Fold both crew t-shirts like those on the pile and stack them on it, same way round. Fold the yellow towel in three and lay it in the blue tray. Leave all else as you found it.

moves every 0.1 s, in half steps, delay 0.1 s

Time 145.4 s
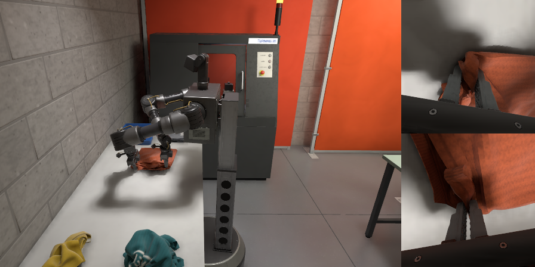C523 R445729647500599517510483598007e416630678 L393732648504592539509461591020e400644565

L500504502500500500490
L501504504500500500490
L501504504500500500490
L500504502500500500494
L500504498500500500494
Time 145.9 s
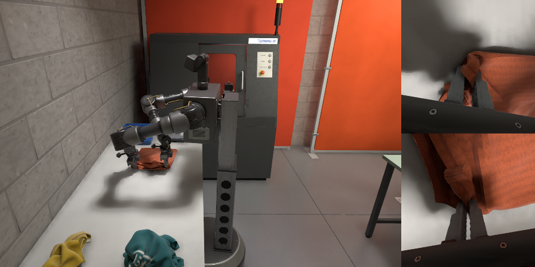C523 R445729647500599517510483598007e416630678 L393732649504592540509460591010e400644566

L499506496500500500495
L499506496498500500495
hold
hold
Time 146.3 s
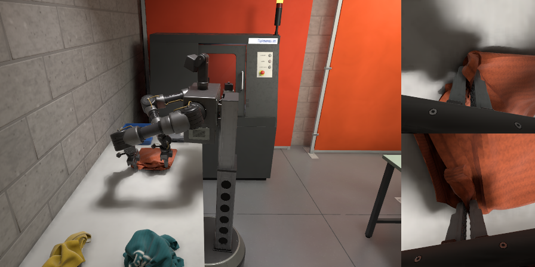C523 R445729647500599517510483598007e416630678 L393732649503591540510460591008e401644565

hold
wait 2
R498492500502500500500 L500494498496500501500
R498480500 L500480498494500501500
R500466500504500501500 L498462502491498504500
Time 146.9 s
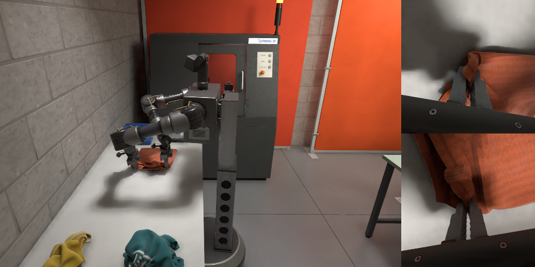C523 R445728647500598518510483598007e416630678 L393731649503592539510460591008e400644565

R500456502 L499448506489498504500
R501448504e496442491 L500436512489498504500
R501442508502502500500e497426493 L501430514488500502500
R502440512e497424496 L499430518490500502500
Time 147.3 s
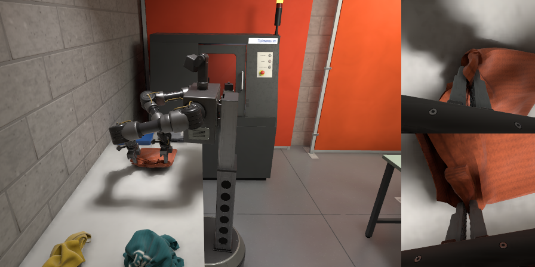C523 R445719647499598519510481598007e416623677 L393721650500594533509467594008e398637569

R501438516 L498430523492500500500
R500438522502500500500 L501434526492500500500
R499438527e501430518 L500432531492500500500
R502436532e505416517 L500432535490500500500
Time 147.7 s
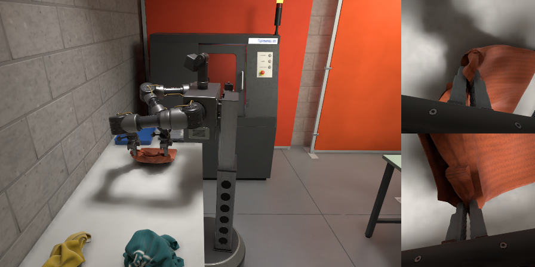C523 R445707650500598520511480597007e415610678 L393708654500596528510472596008e397627575

R503436538502500500500e507418525 L501434536490500500500
R503436538 L501438536492500500500
R501444538 L501446536492500500500
R500452535 L500456533e508448543
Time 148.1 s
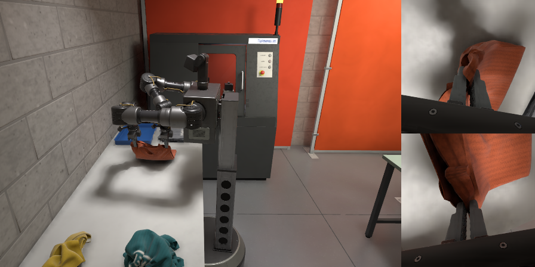C523 R445695657499598520511480597007e416595683 L393696661501597523510477597008e397617585

R501466526 L501468526496500501500e509446535
R501480516 L501482514
R501490504502500500500 L501490504
hold
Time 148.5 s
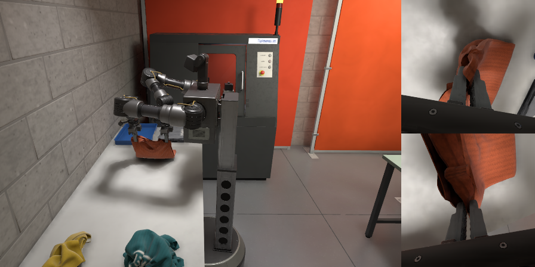C523 R445689662500598520511480597007e417588689 L393690666500598520510480598008e399608593

R500500498
hold
hold
hold
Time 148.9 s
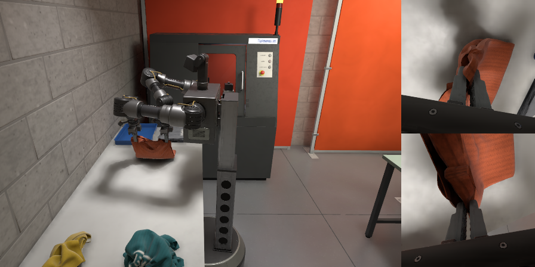C523 R445689662500598521511479597007e417588689 L393690666500598520510480597008e399608593

R502500502
hold
hold
hold
hold
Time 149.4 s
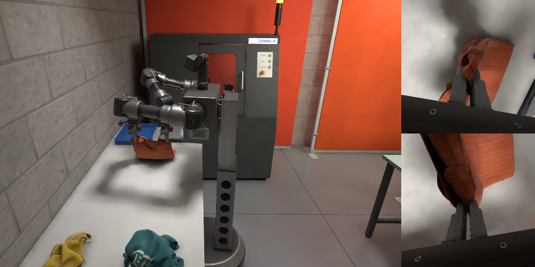C523 R445689662500598521511479597007e417588689 L393690666500598520510480597008e399608593

R500500500
hold
R500500500
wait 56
R497490505 L498490509
R494480509500498500500 L493478516498500500500
R489466516 L487464527
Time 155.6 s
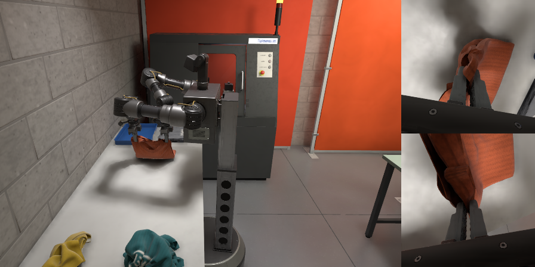C523 R445689662500598521511479597007e417588689 L393690666500598520510480597008e399608593

R486458523498498498500 L484454532498498500500
R482450526 L482446534498498500500
R483446528498498498500 L479442530498498500500
R483442528498498500500 L480440526498498500500e521450537
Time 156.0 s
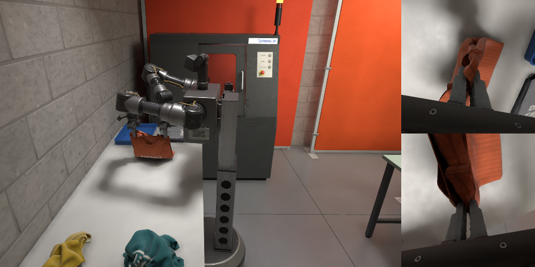C523 R442682666500598520509480598007e419581697 L390682671500598519509481598008e401602599

R482442526498498500500 L481440520498498500500e522446532
R482442526498498500500 L483438515498498500500e524446528
R482442526498496498500 L484440511498498500500e523452524
R482442526 L483440507498496500500e522452520
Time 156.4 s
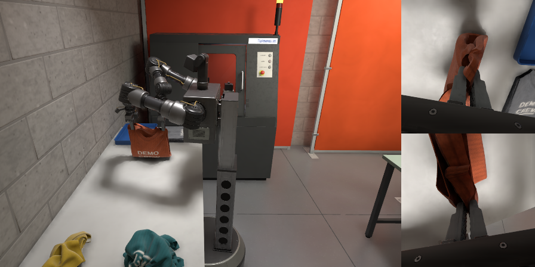C523 R439671671500598518508482598007e423571709 L386671676500598518508482598008e405593606

R480440524498492498500 L484438503498492500500e524448518
R480436526498486500500 L485434495498486500500e523446512
R483432528498478500500e550448550 L486430488496480501500e525442505
R483428528498476500500e565432545 L486428482496476501500e525444501
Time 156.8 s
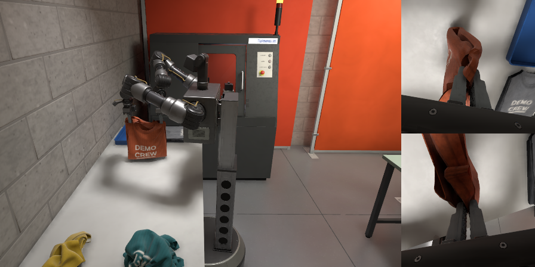C523 R435660676500599516503484599007e430563719 L383659676499599517503483599008e409583608

R483430528498474500500e569436540 L487430476496474499500e524446498
R482438524498474500500e558454538 L489438472498474498500e521452490
R483448517498474500500e541472533 L490448469498474500500e515458485
R483464509498474500500 L494464467498472500500e508466476
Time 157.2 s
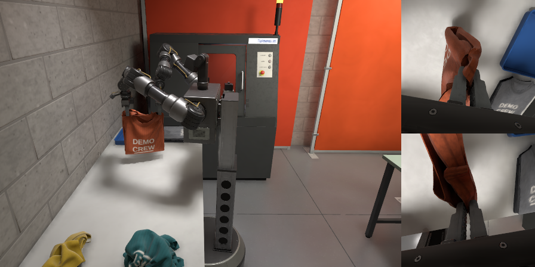C523 R432646681497599515486485598007e442552728 L381646672497599514487486598007e414573608

R484476503500472500500 L499476464498470500500e502472469
R487486498500468500500 L504484458500468498500e497476460
R487488496500468500500 L510488455500468498500e495476452
R489490496500468500500 L515488448500468500500e496474444
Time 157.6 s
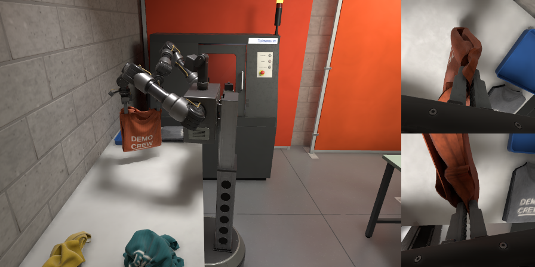C523 R429641683494599513468486594007e446550731 L380641666494599512469486594007e415567602

R489490498500468500500 L520490445500468500500e495478440
R491492498502468500500 L524492443500468500500e492484436
R491492496502468500500 L525492440500466498500e496480438
R491494496500468500500 L525494440500466498500e503476440
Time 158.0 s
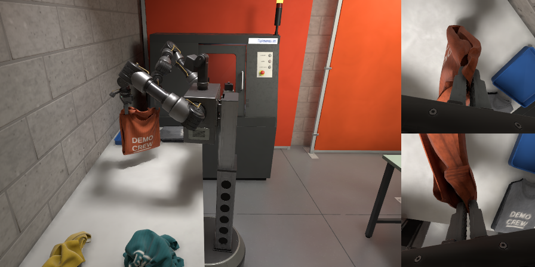C523 R427639682492599511449486585007e447549732 L383639656492599511450486586007e413563591

R491496496500468498500 L528494442500468498500e505478442
R491496496500468498500 L529496446500468498500
R489498496500468500500 L529496450500468498500
R489500494500468500500 L529500450500468498500
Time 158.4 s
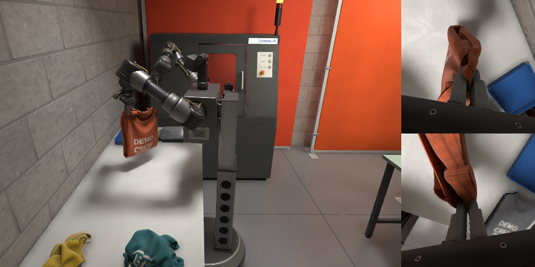C523 R425638681491599510432486573006e447549732 L388638645490599509433486573007e414559579

R488500492500466500500 L530498452500468500500e508484458
R488498488500466500500 L532498453500468500500e517476462
R489498486500468500500 L536498455500466500500e518476464
R491500483500468500500 L541500458500466498500e512486465
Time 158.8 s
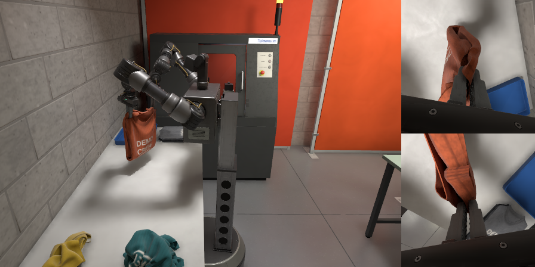C523 R423638680489599507418487556006e446550732 L394638636488599507419486557007e415557571

R488500482500468500500 L541498458500468500500
R488500478500468500500 L541500458500468500500
R488500478500468500500 L543500459500468500500
R488500478500470502500 L544500463500468498500
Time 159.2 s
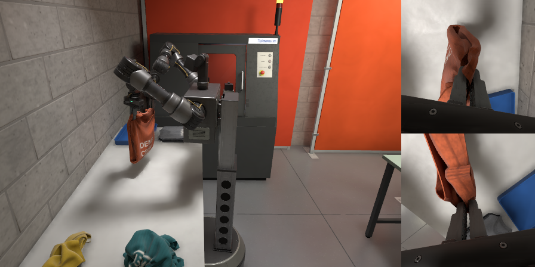C523 R421638676488599505408487538006e444551730 L401638628486599505409486539007e417555564

R490500479500472502500 L542498466498472498500
R492498481500478500500 L536498473498478498500
R493498487500482500500 L527498479500482500500
R497500493 L516500489
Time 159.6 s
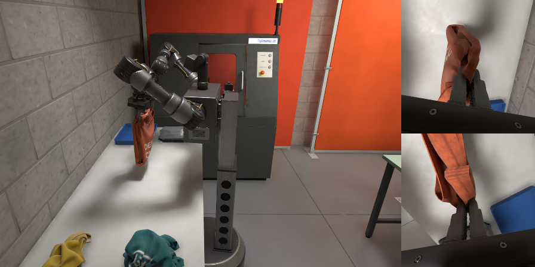C523 R419638672486599503403486521006e443551728 L409638621486599502403486521007e418553560

hold
R500500500
hold
hold
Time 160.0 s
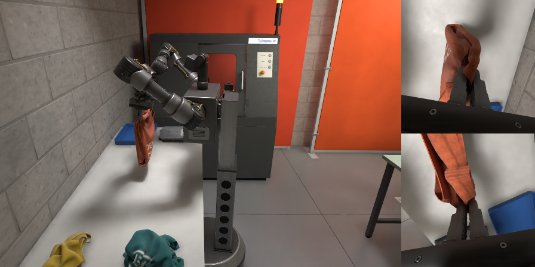C523 R418638671486599502402486517006e442551728 L411638620486599502402486517007e419553558

hold
hold
hold
L500500500500498500500
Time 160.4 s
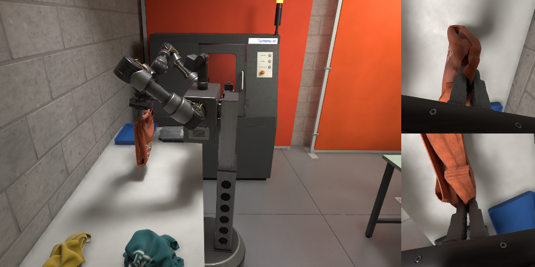C523 R418638672486599502402486517006e442551728 L411638620486599501402486517007e419553559

hold
hold
hold
hold
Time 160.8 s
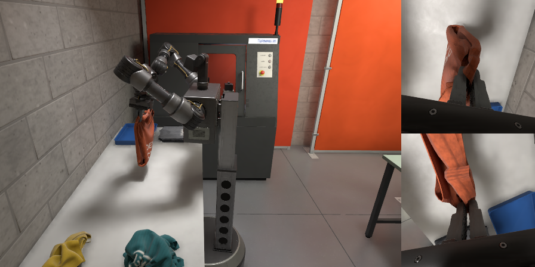C523 R418638672486599502402486517006e442551728 L411638620486599501402486517007e419553559

hold
hold
hold
hold
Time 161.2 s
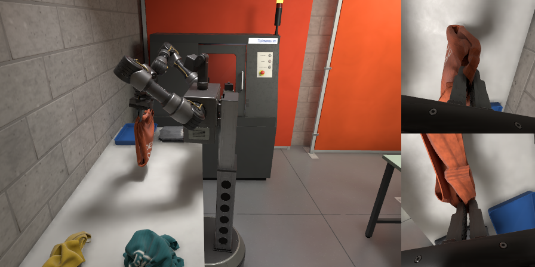C523 R418638672486599502402486517006e442551728 L411638620486599501402486517007e419553559

hold
hold
B499500500
B491500500
R502498500500498500500 B476500500
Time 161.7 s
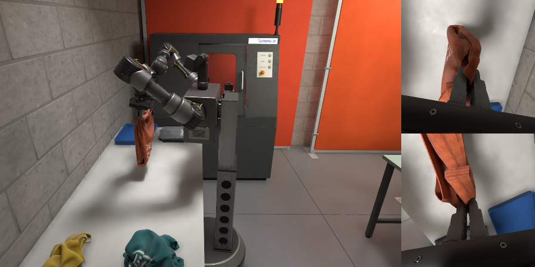C523 R418638672486599502402486517006e443551728 L411638620486599501402486517007e419553559

B460500500
B451500500
B451500500
R510496498 B458500500
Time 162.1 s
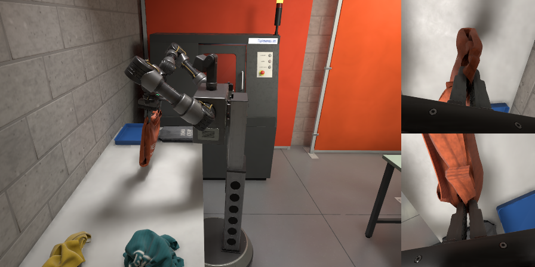C523 R435638669486599502402486516006e457551726 L428638617486599501402486517007e433553557

B471500500
B488500499
L482506501 B498500495
R488504502500500498500 B502500488
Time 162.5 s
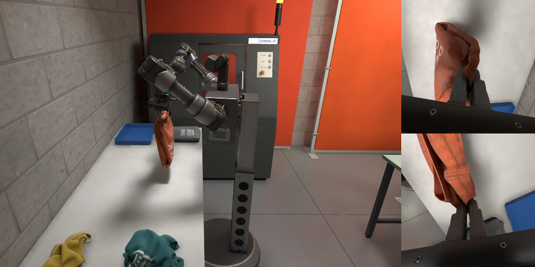C523 R445638668486599502402486516006e469551724 L438638616486599501402486517007e445553555

B501500479
B500500471
L509496502 B499500463
L503498504 B500500457
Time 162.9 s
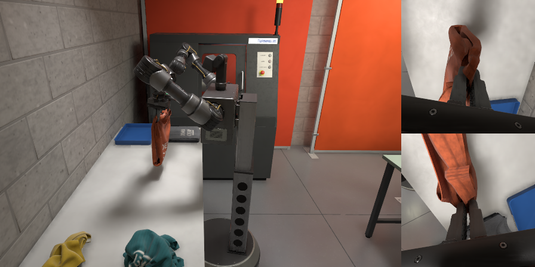C523 R447638674486599503404486523006e474551728 L437638623486599502404486523007e441553560

R498500502 B500500450
B500500443
R500500502 B500500437
B500500432
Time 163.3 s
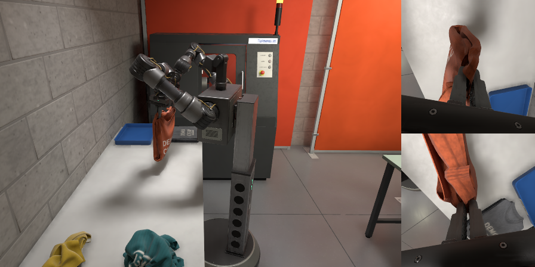C523 R455638688487599505408486537006e489551737 L436638639487599504408486537007e433553576

B500500427
L502498502500502500500 B500500423
B500500420
R500500500 B500500417
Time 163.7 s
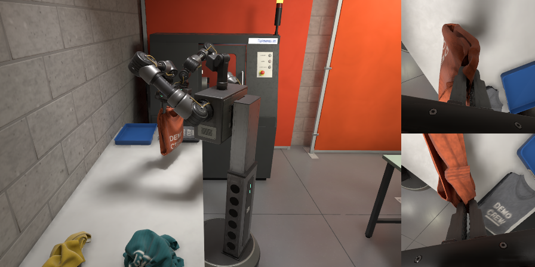C523 R470638706488599508418486556006e513551746 L442638662488599507419486556007e424553600

B500500414
B500500413
B500500412
B500500413
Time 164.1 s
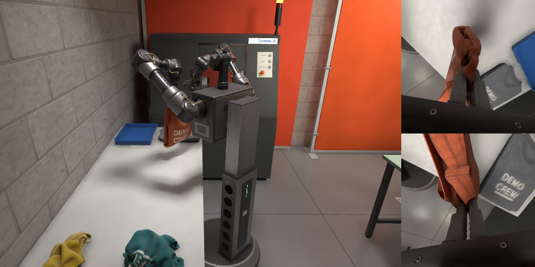C523 R491638721491599510434486574006e542551750 L453638686490599510435486575007e420553630

R500498500500502500500 B500500413
B500500414
B500500417
R502500498 B500500420
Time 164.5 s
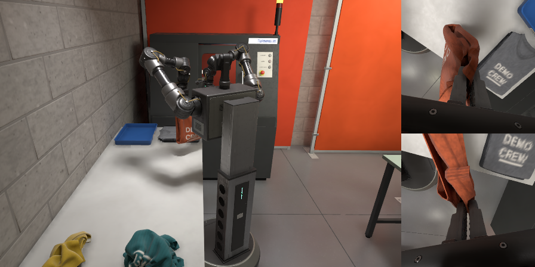C523 R516638731494599512455486588006e572551746 L470638706493599512455486588007e425553660

B500500424
B500500428
B500500434
R498498498500500500500 B500500440
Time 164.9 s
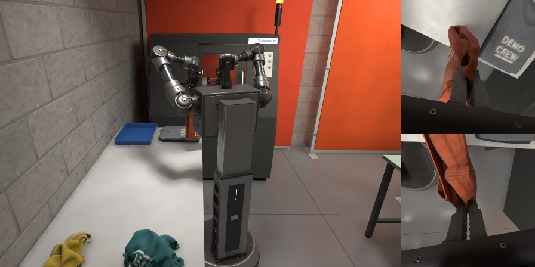C523 R539638735496599513475486596006e598551737 L489638720496599513476486596007e434553685

B500500446
B500500453
B500500459
B500500466
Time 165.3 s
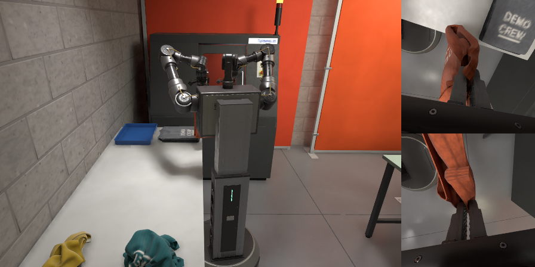C523 R555638734498599514490486599006e614551726 L503638727498599514490486599007e445553702

L498500498 B500500474
R498500500 B500500483
L496500499 B500500491
hold
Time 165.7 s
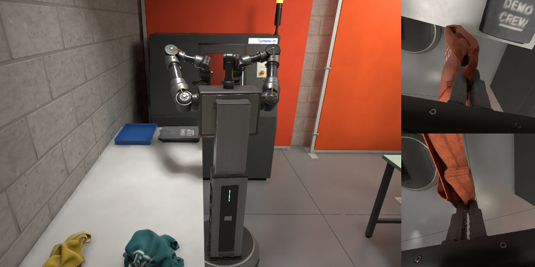C523 R562638733499599514497486599006e622551720 L510638729499599514497486599007e451553709

B500500498
R498500498500500500500 B500500498
B500500496
B500500494
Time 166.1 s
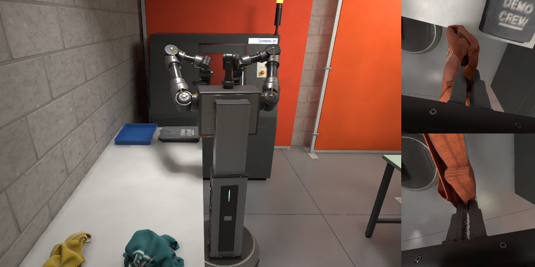C523 R562638733499599514497486599006e622551720 L510638730499599514498486599007e451553710

B500500492
B500500491
B500500489
B500500488
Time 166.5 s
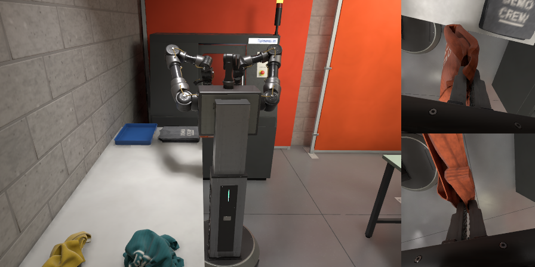C523 R565638732500599514499486599006e624551718 L512638730499599514500486599007e453553712

B500500487
B500500486
B500500485
B500500484
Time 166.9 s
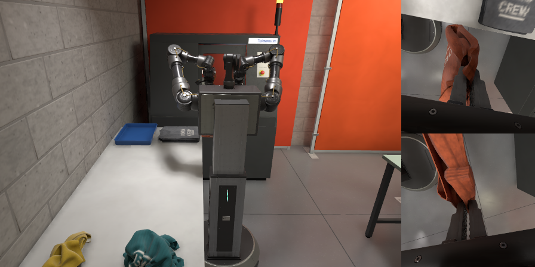C523 R569638731500599514503486599006e627551715 L516638731500599514504486599007e456553715

B500500483
B500500482
B500500482
B500500482
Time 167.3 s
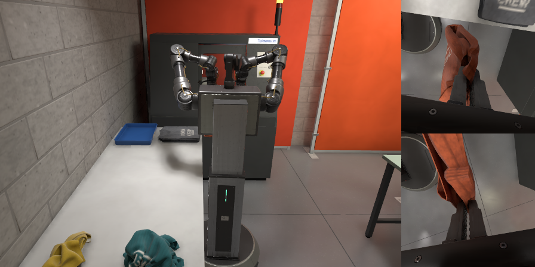C523 R574638730501599514508486599006e631551711 L521638733500599514509486599007e461553719

B500500482
B500500481
B500500481
B500500482
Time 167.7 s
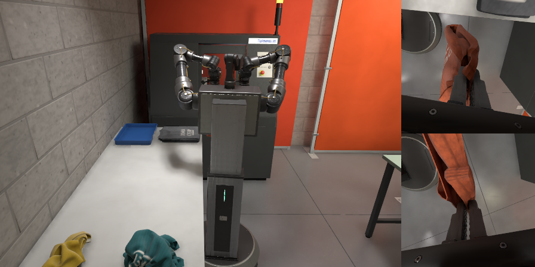C523 R579638728501599514513486598006e636551706 L527638734501599514514486598007e465553724

B500500483
B500500483
B500500483
B500500484
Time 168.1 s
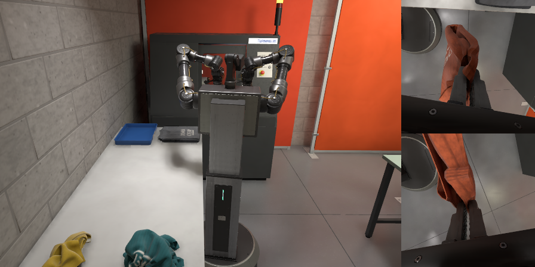C523 R584638726502599514518486597006e640551701 L532638734502599514519486597007e471553728

B500500485
B500500486
B500500487
B500500488
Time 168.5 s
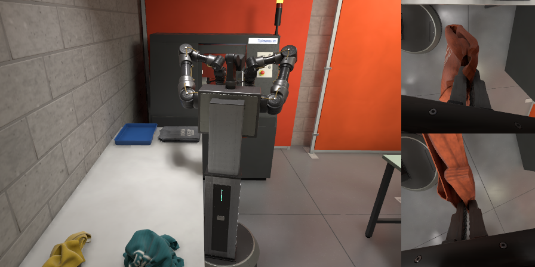C523 R588638724503599513523486596006e643551697 L537638735502599514523486596007e475553731

B500500489
B500500491
B500500492
B500500494
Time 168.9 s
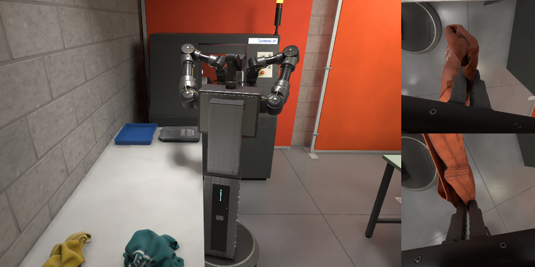C523 R591638723503599513526486596006e645551693 L540638735503599514526486595007e479553733

B500500496
B500500498
hold
hold
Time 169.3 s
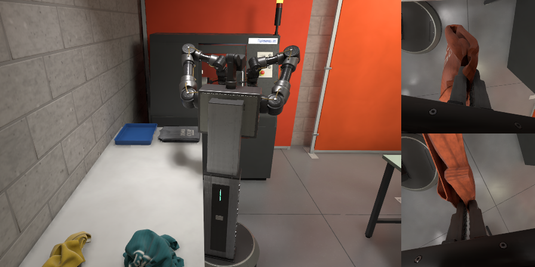C523 R592638722503599513526486595006e646551692 L541638735503599514527486595007e480553734

hold
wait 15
B503500500
B512500500
B526500500
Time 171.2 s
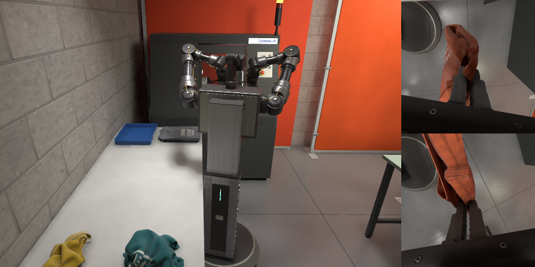C523 R592638723503599513526486595006e646551692 L541638735503599514527486595007e480553734

B541500501
B553500501
B560500501
B562500500
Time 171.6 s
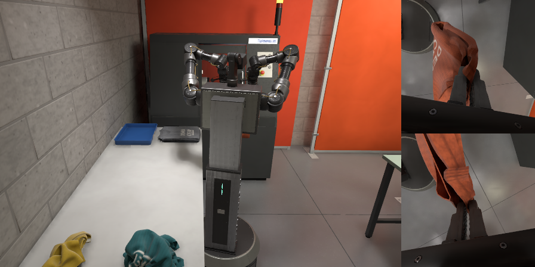C523 R596638740503599514526486595006e649551707 L545638753503599514527486595007e483553749

B560500501
B556500501
B546500501
B534500500
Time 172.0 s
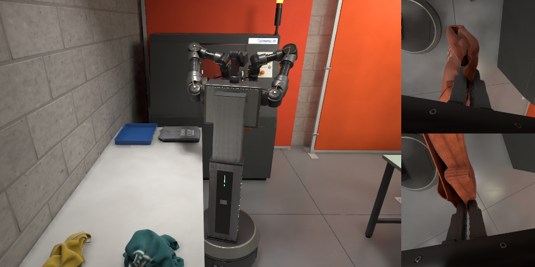C523 R602639765503599513526486596006e655551732 L551638777503599513527486595007e489553773

B519500500
B510500498
B510500494
B520500488
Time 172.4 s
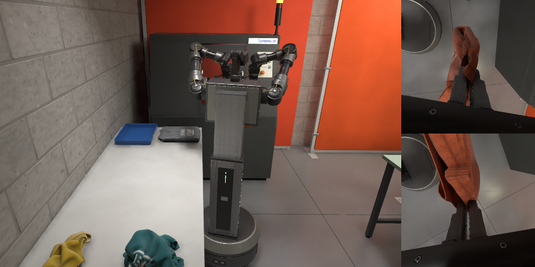C523 R604639772503599513526487596006e657551742 L553638785503599513527486595007e491553783

B533499481
B544499475
B554499471
R505504507 B560498469
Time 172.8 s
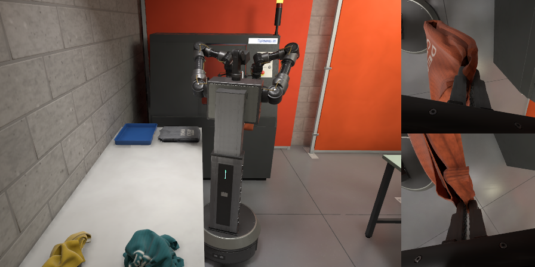C523 R613638783504599513532486594006e663551748 L563638798504599514532486594007e500553798

L502498498 B565498463
B567498462
B569498463
B568497462
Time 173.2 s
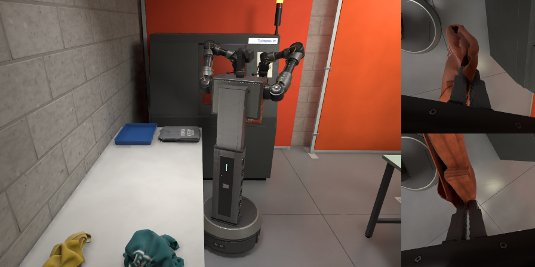C523 R631638802506599513541486590006e677551762 L583638822505599513542486590007e519553828

B564498464
B559498468
B552499473
B542499477
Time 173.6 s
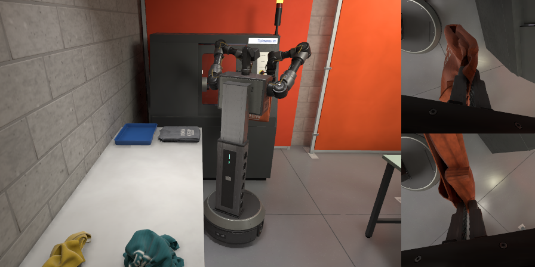C523 R651639820506599512550487585006e693552775 L606638845506599512551487585007e543553856

B532499482
L495498495 B520499488
B509500496
R495496495 B502500503
